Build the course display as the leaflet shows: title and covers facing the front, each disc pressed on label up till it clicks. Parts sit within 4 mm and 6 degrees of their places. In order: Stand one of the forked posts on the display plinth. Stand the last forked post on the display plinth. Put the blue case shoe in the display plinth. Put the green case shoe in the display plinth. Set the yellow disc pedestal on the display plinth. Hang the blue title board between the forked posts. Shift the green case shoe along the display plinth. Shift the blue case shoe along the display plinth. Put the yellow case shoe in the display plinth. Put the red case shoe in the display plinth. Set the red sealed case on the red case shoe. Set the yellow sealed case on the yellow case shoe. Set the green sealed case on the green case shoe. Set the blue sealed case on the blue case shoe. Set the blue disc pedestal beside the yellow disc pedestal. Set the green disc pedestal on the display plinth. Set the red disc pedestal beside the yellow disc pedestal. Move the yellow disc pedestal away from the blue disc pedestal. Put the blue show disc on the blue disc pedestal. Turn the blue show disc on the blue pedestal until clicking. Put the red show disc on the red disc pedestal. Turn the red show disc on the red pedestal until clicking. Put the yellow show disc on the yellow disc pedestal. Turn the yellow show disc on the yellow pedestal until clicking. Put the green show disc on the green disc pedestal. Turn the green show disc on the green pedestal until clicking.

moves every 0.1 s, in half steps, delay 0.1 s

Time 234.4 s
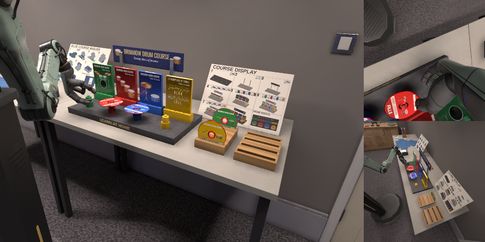C525 R393594520578561513438573528049t519522648i530590650m508590650r487549580e385576435

R564476510512532560500
R567482502510530559500
R566486496507530558500
R565492492502528556500
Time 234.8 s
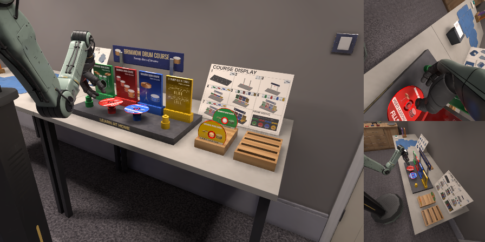C525 R405590521545589506422537550048t519522648i530590650m508590650r487549580e400575437

R561498489498526554500
R554506488499524547500
R543514489500520538500
R527526492498512525500
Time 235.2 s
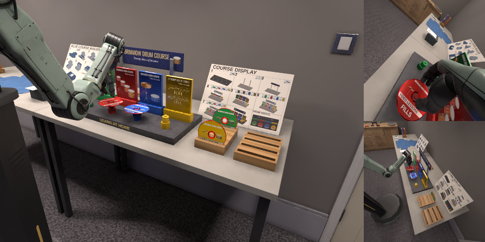C525 R416591519509600501424507565048t519522648i530590650m508590650r487549580e411575433

R514532496500506513500
R504528498
R500522500
R500518500500500500500
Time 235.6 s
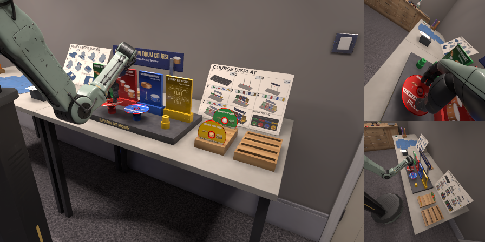C525 R418597518500600500427500568048t519522648i530590650m508590650r487549580e412577430

R500516500
R500520500
R500520500499502498500
R500516500499516498500
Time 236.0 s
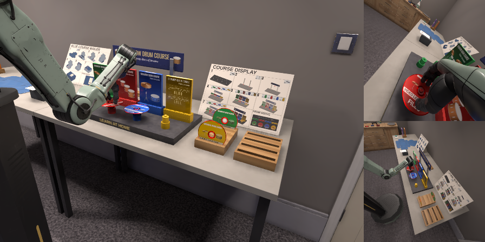C525 R418598518499600501427499568049t519522648i530589650m508590649r487549580e412577430

R499512498498534501500
R499510498498552501500t501501501m501500501
R499508498499564498500i500501500
R497508499501570497500t502502501
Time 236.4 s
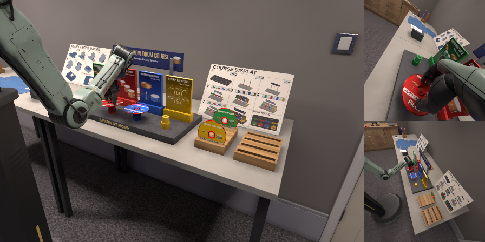C525 R418597518499600500450500587048t518522649i531589650m508590650r487549580e407580423

R497508499500572500500
R497508499500572500500
R497508499500572500500
R497508499500572500500
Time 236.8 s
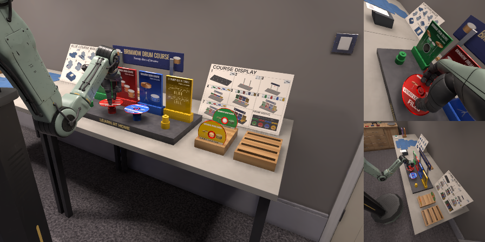C525 R418597518499600500502500600048t519522649i531590650m509589650r487549580e400583416

R497508499499570498500m499501500
R498508501501556497500t501501499
R500506500501540497500
R500494500500522500500
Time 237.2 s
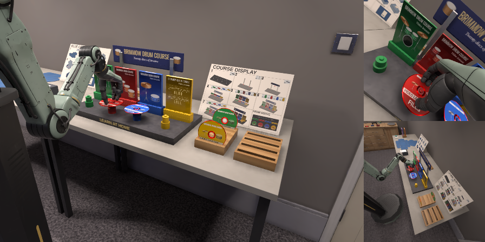C525 R417597518500600501546500589048t519522649i531590650m508590650r487549580e397584416

R500484500
R500484500t500499500
R499492498499500498500
hold
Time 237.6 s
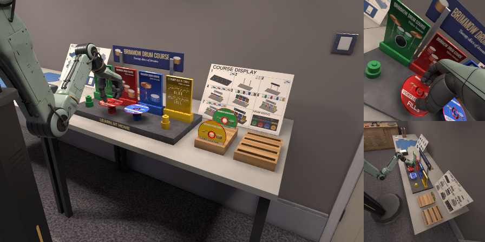C525 R417595518499600500551500586048t520523648i531590650m508590650r487549580e396583417

hold
R512490497499500498500t500501500i500499500m500498500
R524482489496500495500t500505500i500495500m500495500
R542480476492498488500t500508500i500492500m500491500
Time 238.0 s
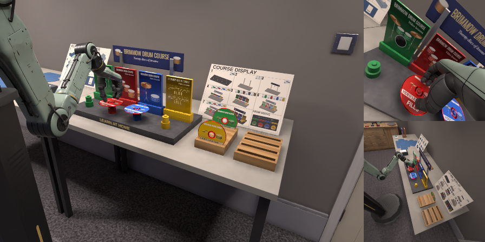C525 R419594517501600500552500586048t520523648i531590650m508589650r487549580e397583418

R561484465490498483500t499511500i500489500m500489500
R579484457485498478500t499500500i500499500m500499500
R590484452484496474500t500504499i500498499m500498499r500500499
R597484447480496472500t500499500i500498500m500498500r500499500
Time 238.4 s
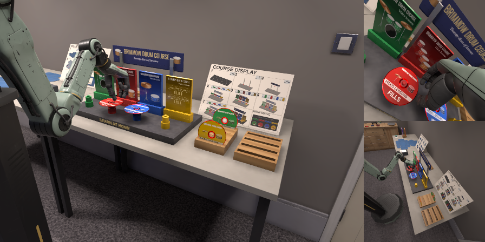C525 R434590509515598491550500587032t519530648i531582650m508581650r487549580e400583417

R598486446479498468500t500503500m500495500r500499500
R598488446477498464500t500502501r500500501
R596494445472498458500t500503500i500497500
R596502445467498452500t500499500i500499500
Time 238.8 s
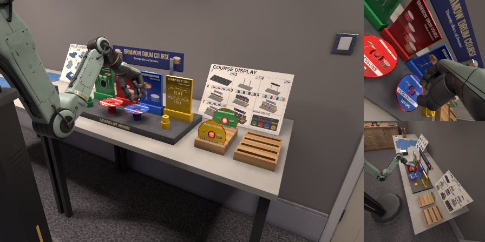C525 R457586496538589476548503588026t519533649i531579650m508577650r487548580e402584415

R593508444465496448500t500504499i500497499m500497499r500500498
R595512443468496451500t500501500i500499500m501500500r500500499
R597516442475496454500t500501500m500499500
R598520441482496460500t500504500i500498500m500498500r500500499
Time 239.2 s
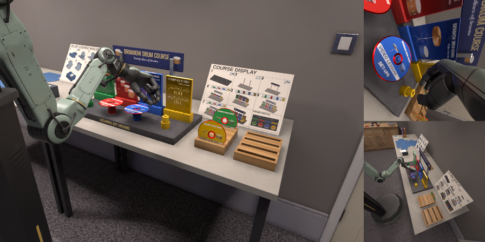C525 R479587483566563459548507587022t519535648i531576650m508576649r487548579e401586407

R599526443485496467500t500500501i500501500m500501500r500500501
R598530444488496475500t500501500i500499500m500500499
R594534446493496481500t500499500i500501500m500502500
R586534452496496486500
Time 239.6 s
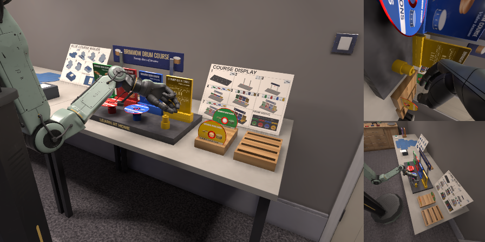C525 R501592470578542454548506588021t519536649i531576650m508576649r487548580e400587399

R572532460
R555526470498498496500
R537518481
R523512487
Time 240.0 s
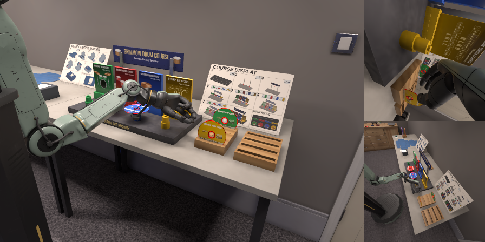C525 R516597461581538454547506588022t519536648i531576650m508577649r487548580e401587397

R512508492
R505504497
R502502499
hold
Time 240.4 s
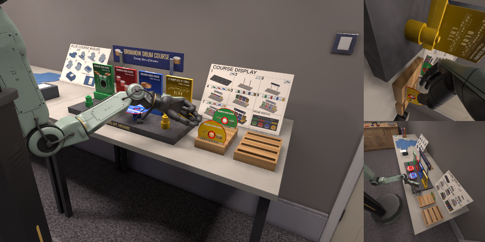C525 R519599460581538455547505588022t519536648i531576650m508577649r487548580e402587397

hold
hold
R510504493t500503500i500498500m500497500
R520510486502500499500t500504500i500496500m500496500
R526512486m500496500
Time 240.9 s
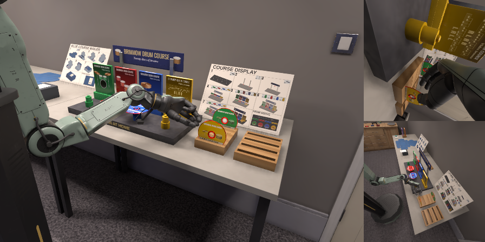C525 R520600459581537455547505588019t520537648i531575650m508575649r487548580e402587397

R526512486t500504500i500496500m500496500
R521510488t500503500i500496500m500496500
R516506491t500503500i500496500m500496500
R509504496t500503500i500496500m500496500
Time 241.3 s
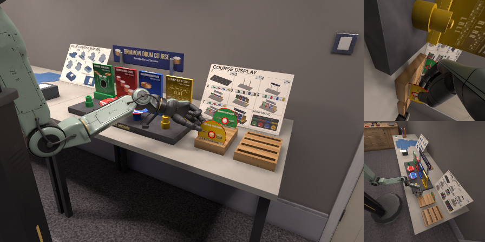C525 R525602456581538455547504588010t520541648i531570650m508570650r487548580e403587397

Rt500503500i500496500m500496500
Rt500503500i500496500m500496500
Rt500504500i500495500m500496500
Ri500495500m500496500
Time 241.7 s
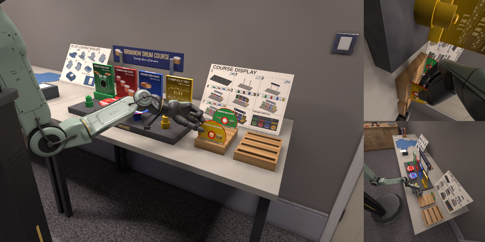C525 R526602456581538455547504588002t520545648i531566650m508566650r487548580e403587397

Rt500504500
Rt500502499i499499499m500500499r500500499
Rt500507497i499498498m500498498r500500497
R499496498t501511496i498496498m500496498r500500496
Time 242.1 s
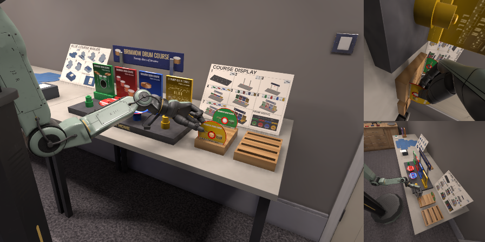C525 R526602456581538455547504588000t520546649i531564650m508564650r487548579e403587397

R499482498i499495498
R500468500t501509497r500500496
R500458500i499494498m499496498
R496454502496498500500t501509497i499495498r500500497
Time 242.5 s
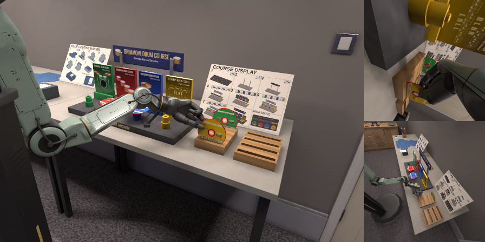C525 R526598456581538455547504588000t520547648i531564650m508563650r487548575e404587398

R483458506481490498500r500501497
R465464510467482495500
R447464514453474493500r500501497
R437462516442466494500
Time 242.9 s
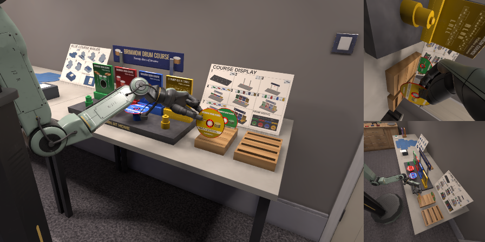C525 R521588457586528458538520590000t520547648i531563649m508563649r487549571e402587397

R429468517438462494500r500501497
R425476519438460494500
R421488519438460494500
R419496520438458494500r500502499
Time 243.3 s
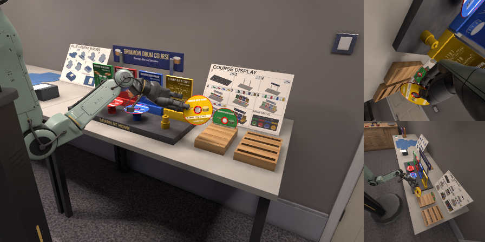C525 R505581462597508477514559580000t520547648i531563649m508563649r487550568e395588391

R421508523437458496500
R428520525437458498500
R435532526437458498500
R444542526439460497500
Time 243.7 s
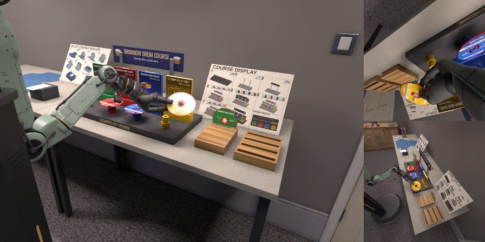C525 R488583469600501508495589545000t520547648i531563649m508563649r487552567e392588387

R452544524444462497500
R462542522451468498500
R473536517464478499500
R484530512476484500500
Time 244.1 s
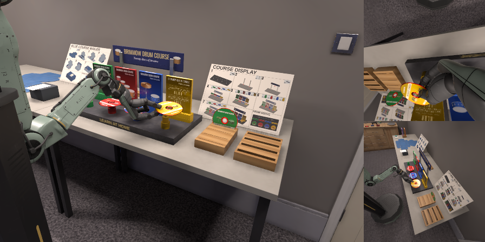C525 R478593475594507533491599505000t520547648i531563649m508563649r487552567e392588387

R492522506487492501500
R496514502
hold
hold
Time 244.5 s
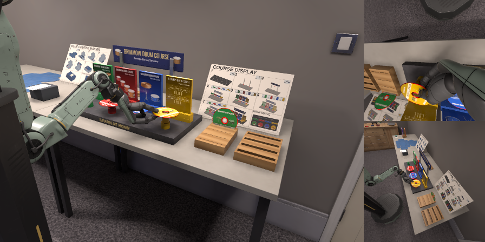C525 R476597476592510537490599496000t520547648i531563649m508563649r487552567e392588386

hold
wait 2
R501502502
R499504503500498500500
R499514503
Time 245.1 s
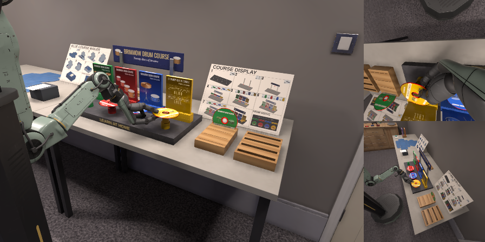C525 R476598476592511537490599496000t520547648i531563649m508563649r487552567e392588386

R500522500
R500516500
R500506500
hold
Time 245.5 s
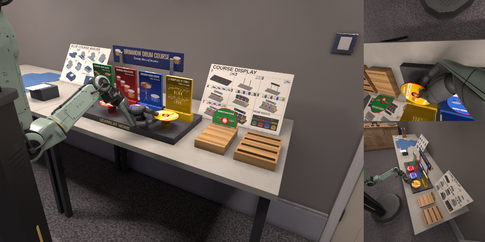C525 R477601477592510538490599496000t520547648i531563649m508563649r487552567e392588386

hold
R499500498t501507498i499497499
R497500499t500502499i500499499m500499499
R497500499t500499500i500501500m500501500
R497500499
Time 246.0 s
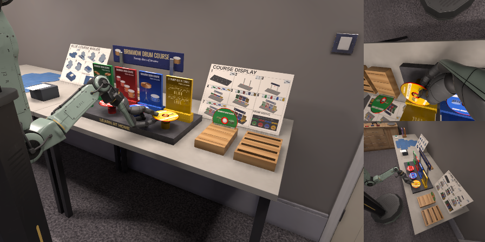C525 R476601476592511538490599496000t520546648i531564649m508564649r487552567e391588385

R497500499t500499500i500501500m500501500
R495500498t500499500i500501500m500501500
R487500495t500497500i500503500m500503500
R478502490t500493500i500508500m500508500r500498503
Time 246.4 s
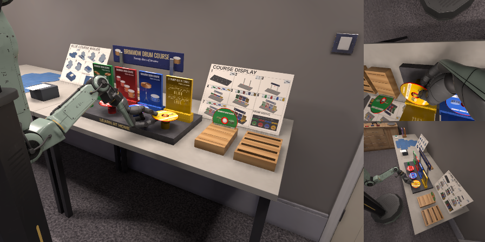C525 R475601476592511538490599496002t519545648i531566649m508566649r487552567e391588384

R470502487t500490500i500511500m500512500r500497507
R467500486501502502500t500488500i500513500m500513500r500497508
R466492483507508510500t500487500i500512500m500512500r500498508
R465482481513516518500t500487500i500512500m500512500r500499506
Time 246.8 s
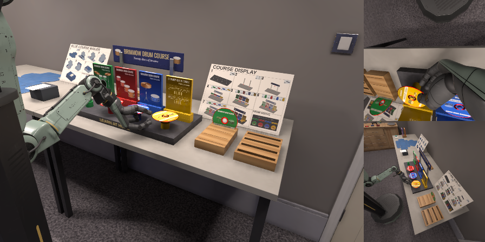C525 R467601473593513535487599498029t519532648i531580649m508580649r487549576e390587380

R477468484521526530500t500490500i500510500m500510500
R495458489527534538500
R511454495531540547500
R522454501533544553500
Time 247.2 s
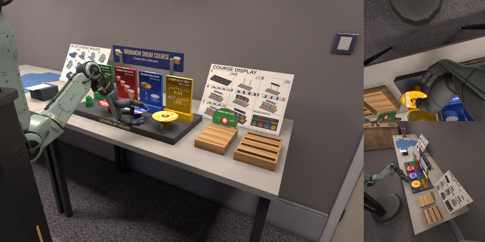C525 R465594469592534518463590523048t519523648i531589649m508590649r487548579e393588389

R536458507535544552500
R547468516537544551500
R557478524536546554500
R564486530534546555500
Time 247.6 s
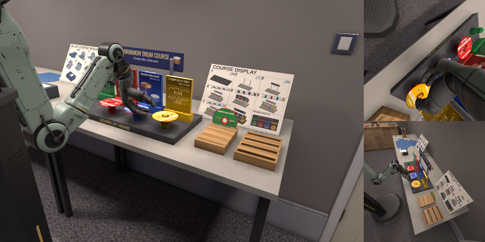C525 R473588471575566503446559560049t519522648i531590649m508590649r487548579e407585405

R563494531530544556500
R556502527526542556500
R548508522519542560500
R538512520515540561500
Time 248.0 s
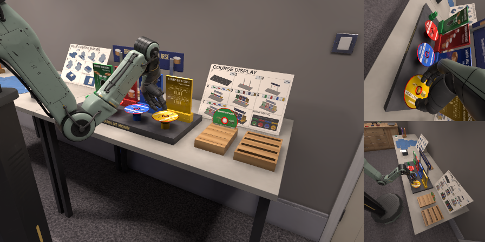C525 R484589477540592498453522585049t519522648i531590649m508590649r487548579e425579413

R529516515511534557500
R523520511508528547500
R516520506506522532500
R508522503503514521500
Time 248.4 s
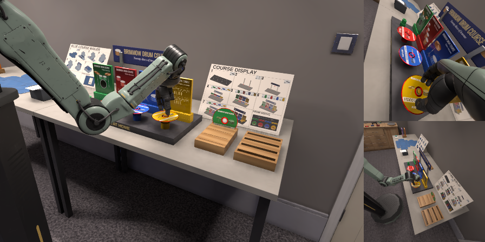C525 R488594480504600499469502595049t519522648i531590649m508590649r487548579e435575413

R501522502502506510500
R501520502
R500518500
R500516500
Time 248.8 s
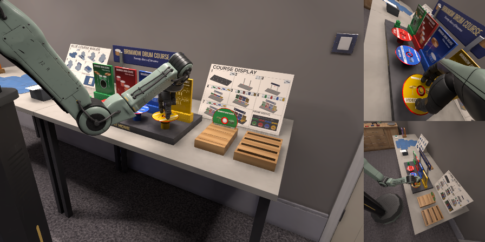C525 R488597480500600500471500596049t519522648i531590649m508590649r487548579e435575413

R500518500t500501501i500500501m500500501
R500520500500502500500i500501501m500501501
R499516498498516501500t500505500i500499500m500499500r500500499
R499512498498532501500t501508499i500498499m500497499r500500496
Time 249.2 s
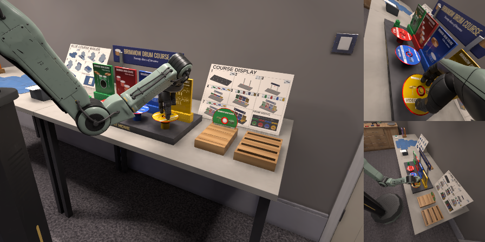C525 R488597480500600500476500597048t518522649i531589650m508590650r487548579e434576412

R498510501500550500500t501506500i500498500m500497500
R498508501500562500500t501504500i500499500m500498500r500500496
R496506500500568500500t501502500m500501501r500501497
R496508502499568498500t501500500
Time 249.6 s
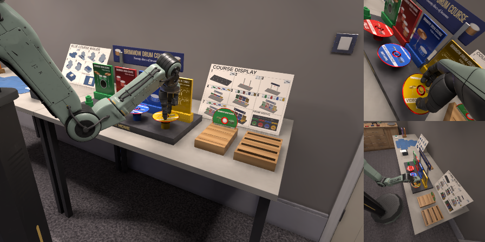C525 R488597480499600500519501598043t518525649i531588650m508587649r487548574e424581408

R498508501499568498500r500501500
R498506501501570497500t501499500r500500502
R498506501499570498500
R498506501499566498500t501499500i500501500r500500502
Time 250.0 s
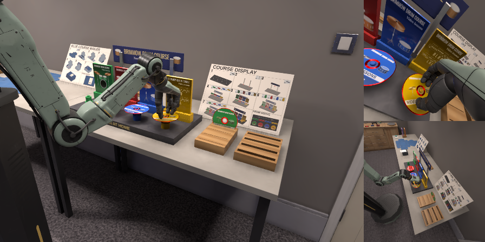C525 R488598480499600500566501575044t519525648i531588649m508588649r487549575e415583407

R498506501499554498500r500500502
R498504501499538498500m500502500
R498494501500522500500
R500482500r500500501
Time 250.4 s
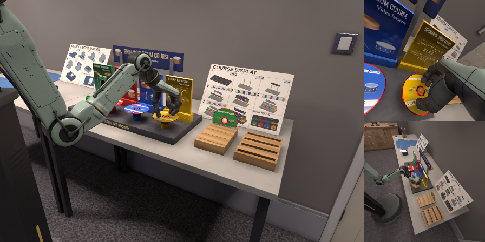C525 R488597480499600500585500552046t519524648i531589649m508589649r487549577e413584408

R500482500
Rt500499500i500501500r500499503
hold
hold
R502506499499498498500
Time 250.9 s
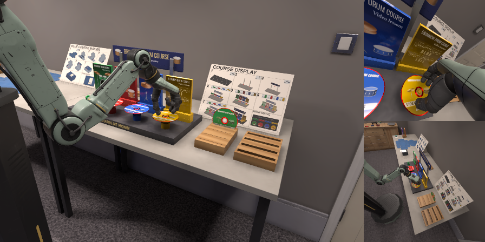C525 R488595480499600500586500552047t519523648i531590649m508590649r487548580e413583409

R503512501499496498500
R500516500
R500516500500502500500
R500510500500508500500
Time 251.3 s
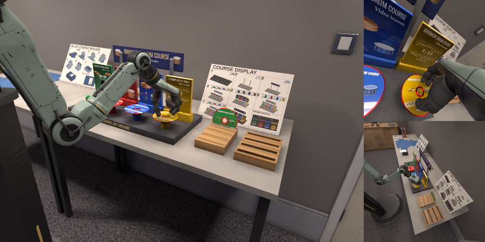C525 R488597480500600500585500553048t519523648i531590649m508590649r487548580e412584408

R500506500500514500500
R498506501500516500500i500500501
R498504501499516498500m500500501
R498492501
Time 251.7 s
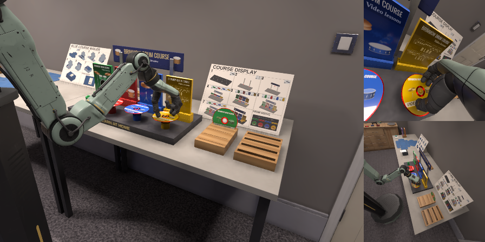C525 R488597480500600500590500544048t518522648i531589650m508590649r487548580e412584409

R500482500498504501500
R501484502
R500494500500500500500
R500498500
